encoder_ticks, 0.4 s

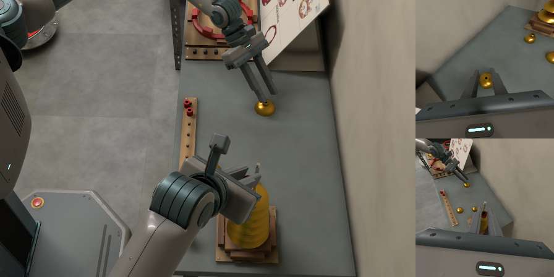R joints 105 52 -81 110 -79 61 6, 641 -141 348, 40 58 -71, 82 -57 0, 17. L joints 82 60 -95 97 -86 35 -13, 721 289 64, 49 -50 -71, -71 -70 0, 33. Torso joints 600. Base. Camera 581 -588 1134, -2 56 -83, 100 3 0
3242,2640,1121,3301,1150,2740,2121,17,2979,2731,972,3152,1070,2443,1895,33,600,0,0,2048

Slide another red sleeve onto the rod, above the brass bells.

3255,2630,1128,3287,1163,2755,2120,11,2971,2729,968,3151,1059,2433,1904,33,600,0,0,2048
